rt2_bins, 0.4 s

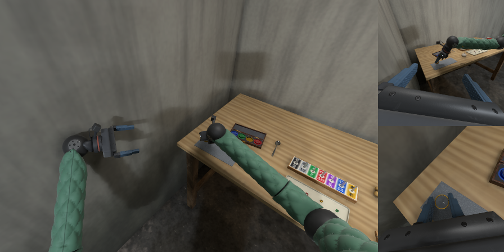R 886 -61 54, 62 14 -77, 22 -97 0, 34. L 672 268 236, 44 -88 -19, -88 -38 -29, 110. Camera 147 6 765, 76 4 -65, 5 -100 0

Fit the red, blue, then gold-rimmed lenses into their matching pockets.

0 137 61 142 128 128 108 254 128 128 128 128 128 128 0
